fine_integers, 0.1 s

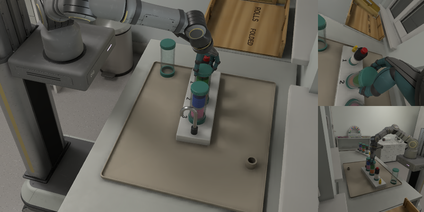R 544 26 168, -14 -16 -98, 62 76 -21, 50, tips 12 9 105, 20 71 105, 6 72 105. Base. Camera 680 -951 969, -20 68 -70, 96 28 0
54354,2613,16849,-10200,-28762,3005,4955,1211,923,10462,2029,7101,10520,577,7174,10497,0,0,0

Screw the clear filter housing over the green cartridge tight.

54328,2563,16835,-12841,-27493,2872,3474,1375,2669,10210,1916,6205,10519,466,6171,10397,1,-16,-1
